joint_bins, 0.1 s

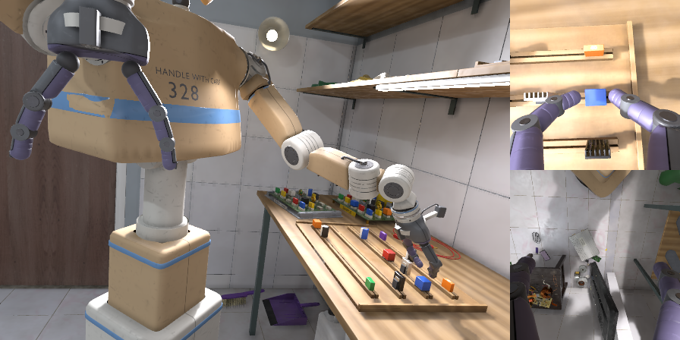R joints 150 59 -121 144 -81 34 129, 241 -343 1139, 0 0 -100, 77 64 0, 126, tips 0 -74 146, 0 74 147. L joints 43 2 -32 51 20 -72 134, 590 279 874, 40 32 -86, 62 -78 0, 30, tips 0 23 145, 0 -23 145. Torso joints 591. Base. Camera 546 -554 1204, -47 86 -19, 86 49 11

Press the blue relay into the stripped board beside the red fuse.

128 128 128 128 128 128 128 255 128 128 128 128 128 128 129 125 129 118 127 136 130 72 128 129 128 128 127 128 128 128 128 128
